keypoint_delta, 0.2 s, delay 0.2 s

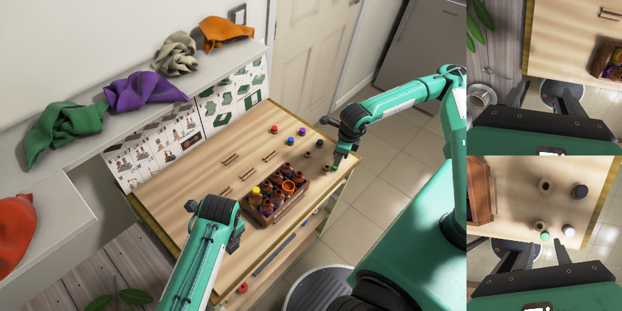R 359 867 660, 0 100 0, 46 0 89, 40. L -45 769 288, 0 100 0, 73 0 68, 80. Base. Camera 953, -2 79 62, 100 3 0

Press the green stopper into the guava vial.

R503524501500500501499499502 L499501500 B500500500
